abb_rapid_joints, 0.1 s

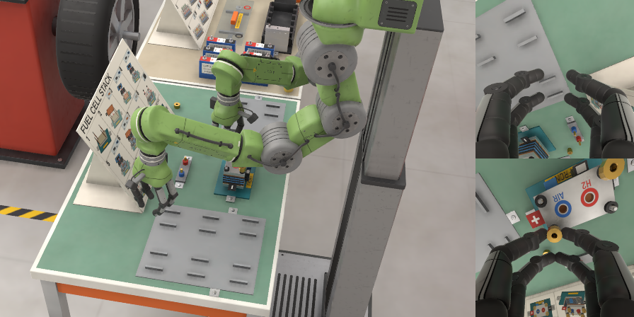R joints -43 -26 46 94 117 152 91, 308 14 92, 0 0 -100, 37 93 0, 15, tips 18 -15 147, 18 15 147, -18 6 144, -18 -6 143. L joints 15 -20 56 76 123 144 -97, 444 295 108, 2 1 -100, 91 -42 2, 28, tips 18 22 147, 18 -22 147, -18 -22 147, -18 22 146. Torso joints 825. Base. Camera 117 1385 1296, 8 -73 -67, -99 -16 5
T_ROB_R: MoveAbsJ [-42.8,-26.3,46.4,94.1,116.6,152.0,91.0], vmax, fine, tool0;
T_ROB_R: g_MoveTo 14.8;
T_ROB_R: Set_thumb [17.9,-15.4,146.8];
T_ROB_R: Set_index [18.4,15.4,146.9];
T_ROB_R: Set_middle [-18.4,6.4,143.7];
T_ROB_R: Set_ring [-18.4,-6.5,143.5];
T_ROB_L: MoveAbsJ [14.8,-19.6,56.4,75.6,122.7,143.9,-96.7], vmax, fine, tool0;
T_ROB_L: g_MoveTo 27.9;
T_ROB_L: Set_thumb [18.4,22.0,146.5];
T_ROB_L: Set_index [18.4,-21.9,146.5];
T_ROB_L: Set_middle [-18.4,-22.1,146.7];
T_ROB_L: Set_ring [-18.4,21.9,146.4];
Set_torso [824.9];
Set_base [0.0,0.0,0.0];

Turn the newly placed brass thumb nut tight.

T_ROB_R: MoveAbsJ [-42.3,-27.7,46.1,96.2,115.8,152.9,118.1], vmax, fine, tool0;
T_ROB_R: g_MoveTo 0.6;
T_ROB_R: Set_thumb [18.0,-5.3,142.7];
T_ROB_R: Set_index [18.4,1.1,141.6];
T_ROB_R: Set_middle [-18.4,2.5,142.4];
T_ROB_R: Set_ring [-18.4,-2.8,141.7];
T_ROB_L: MoveAbsJ [14.7,-19.5,56.3,75.8,122.4,144.3,-97.0], vmax, fine, tool0;
T_ROB_L: Set_thumb [18.4,22.1,147.2];
T_ROB_L: Set_index [18.4,-22.2,146.6];
T_ROB_L: Set_middle [-18.4,-22.2,146.2];
T_ROB_L: Set_ring [-18.4,22.3,146.5];
Set_torso [823.5];
